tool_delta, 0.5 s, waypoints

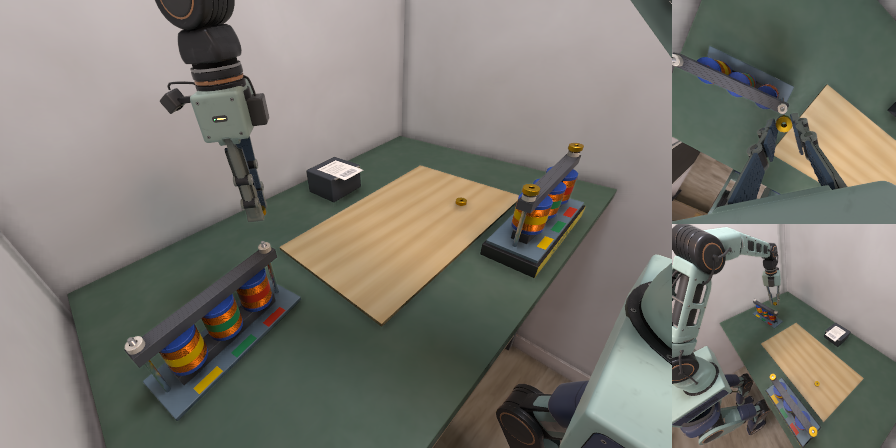R -157 260 449, 1 100 0, -6 0 100, 26. Base. Camera 1276, -5 57 82, 100 9 0

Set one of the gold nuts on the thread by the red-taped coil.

R505498509500501500490 B500500500
